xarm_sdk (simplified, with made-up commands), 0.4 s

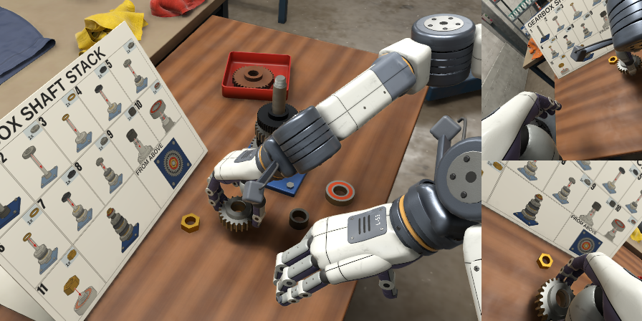R 697 -94 785, 0 0 -100, 90 -43 0, 56, tips 15 8 125, 24 79 126, 5 79 125, -10 41 57, -22 41 52. L 543 121 929, 0 0 -100, -100 0 0, 96, tips 15 12 123, 21 -106 124, 4 -106 125, -13 -107 122, -28 -104 102. Base. Camera 600 469 1435, 11 -72 -69, -99 -16 0
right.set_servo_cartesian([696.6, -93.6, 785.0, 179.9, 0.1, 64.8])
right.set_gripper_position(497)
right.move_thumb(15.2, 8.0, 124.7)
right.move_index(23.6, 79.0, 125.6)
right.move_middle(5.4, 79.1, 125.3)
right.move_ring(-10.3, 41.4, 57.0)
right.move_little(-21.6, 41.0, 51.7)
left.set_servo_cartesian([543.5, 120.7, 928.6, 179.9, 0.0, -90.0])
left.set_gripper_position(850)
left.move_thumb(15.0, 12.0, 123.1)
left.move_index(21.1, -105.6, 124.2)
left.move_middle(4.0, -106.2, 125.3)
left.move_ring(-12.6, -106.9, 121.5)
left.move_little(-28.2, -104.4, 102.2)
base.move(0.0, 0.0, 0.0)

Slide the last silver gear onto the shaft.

right.set_servo_cartesian([688.7, -121.5, 879.8, 180.1, 0.2, 70.3])
right.set_gripper_position(364)
right.move_thumb(17.2, 39.3, 119.7)
right.move_index(22.2, 64.3, 123.4)
right.move_middle(6.1, 62.3, 121.0)
right.move_ring(-10.2, 42.4, 56.1)
right.move_little(-21.2, 41.1, 51.4)
left.set_servo_cartesian([542.9, 120.6, 929.0, 180.0, 0.0, -90.0])
